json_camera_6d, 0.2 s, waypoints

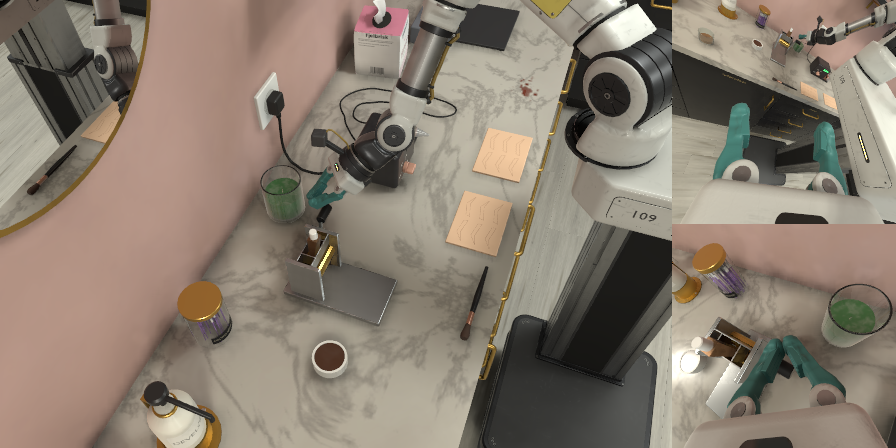R -37 -45 1059, -70 58 41, -26 -75 60, 0. L 543 184 608, -72 -13 68, 42 -86 28, 72. Camera 938, -6 -61 -79
{"right": {"position": [-0.037, -0.045, 1.059], "rotation": [-0.659, -0.316, -0.682, -0.261, -0.754, 0.602], "gripper": 0.000}, "left": {"position": [0.543, 0.184, 0.608], "rotation": [-0.546, -0.488, -0.680, 0.422, -0.862, 0.280], "gripper": 0.072}}

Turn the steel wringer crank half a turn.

{"right": {"position": [-0.032, -0.041, 1.060], "rotation": [-0.660, -0.316, -0.682, -0.262, -0.754, 0.602], "gripper": 0.000}, "left": {"position": [0.543, 0.184, 0.608], "rotation": [-0.545, -0.489, -0.681, 0.422, -0.862, 0.281], "gripper": 0.072}}
